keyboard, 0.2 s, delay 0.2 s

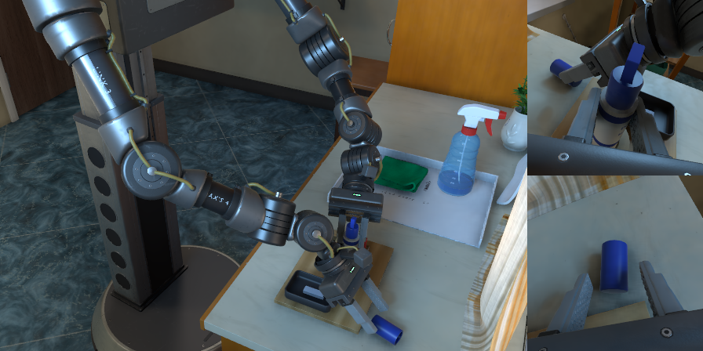R 215 785 656, 60 71 -37, -52 0 -85, 52. L 178 723 786, -21 36 -91, -97 0 22, 31. Base. Camera 827, 0 57 82, 100 0 0

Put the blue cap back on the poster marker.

R> d3 f5 s1 L> x31
